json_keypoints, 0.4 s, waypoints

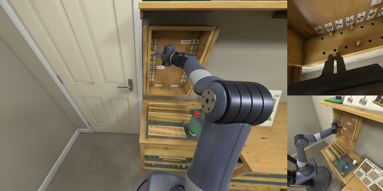R 678 267 1370, 55 84 0, 1 -1 -100, 11. Base. Camera 23 176 1563, 73 20 -65, 26 -97 0
{"arm": {"points": [612.0, 166.5, 1370.1, 677.4, 267.2, 1385.1, 677.7, 266.9, 1354.5]}, "base": [0.0, 0.0, 0.000]}

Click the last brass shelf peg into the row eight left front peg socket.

{"arm": {"points": [640.5, 175.5, 1370.1, 707.7, 275.0, 1379.9, 707.9, 274.7, 1359.4]}, "base": [0.1, 0.0, 0.000]}
